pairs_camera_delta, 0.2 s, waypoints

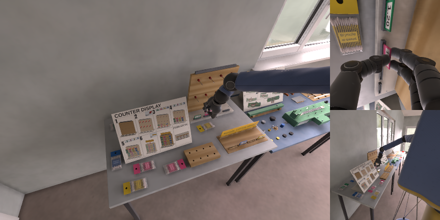R 308 16 1035, 1 36 93, -32 -89 34, 0, tips 0 -1 171, 15 19 180, -15 20 181. Base. Camera 1594, 0 -71 -71

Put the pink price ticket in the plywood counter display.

position x=-1 y=+5 z=+2 rotation rx=+0.0 ry=+0.3 rz=+0.0 thumb thumb_x=+0 thumb_y=+2 thumb_z=-1 index index_x=+0 index_y=-3 index_z=-1 middle middle_x=+0 middle_y=-3 middle_z=-1
